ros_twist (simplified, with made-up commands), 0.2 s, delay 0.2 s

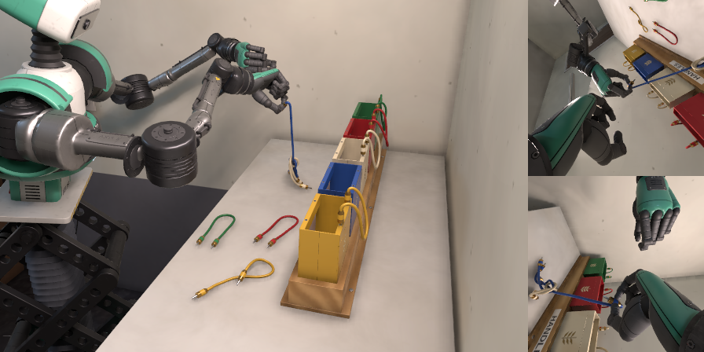R 595 69 260, 75 -9 -65, 37 88 30, 1, tips 18 35 106, 19 57 109, 6 45 62, -10 43 56, -22 42 51. L 587 202 332, 93 -34 -11, 34 94 -1, 11, tips 17 -29 107, 17 -65 108, 6 -43 74, -10 -40 66, -22 -39 59. Base. Camera 388 -1157 641, 11 90 -42, 99 -12 -1

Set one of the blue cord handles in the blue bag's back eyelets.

right_twist: {linear: {x: -0.002, y: 0.001, z: 0.065}, angular: {x: -0.23, y: -0.33, z: 0.46}}
right_gripper: {position: 0.000}
right_thumb: {thumb_x: 0.005, thumb_y: 0.002, thumb_z: -0.004}
right_index: {index_x: 0.000, index_y: 0.000, index_z: 0.000}
right_middle: {middle_x: 0.000, middle_y: 0.000, middle_z: 0.000}
right_ring: {ring_x: 0.000, ring_y: 0.000, ring_z: 0.000}
right_little: {little_x: 0.000, little_y: 0.000, little_z: 0.000}
left_twist: {linear: {x: 0.001, y: 0.001, z: -0.004}, angular: {x: 0.00, y: 0.00, z: 0.00}}
left_gripper: {position: 0.011}
left_thumb: {thumb_x: 0.000, thumb_y: 0.000, thumb_z: 0.000}
left_index: {index_x: 0.000, index_y: 0.000, index_z: 0.000}
left_middle: {middle_x: 0.000, middle_y: 0.000, middle_z: 0.000}
left_ring: {ring_x: 0.000, ring_y: 0.000, ring_z: 0.000}
left_little: {little_x: 0.000, little_y: 0.000, little_z: 0.000}
cmd_vel: {linear: {x: 0.000, y: 0.000}, angular: {z: 0.00}}
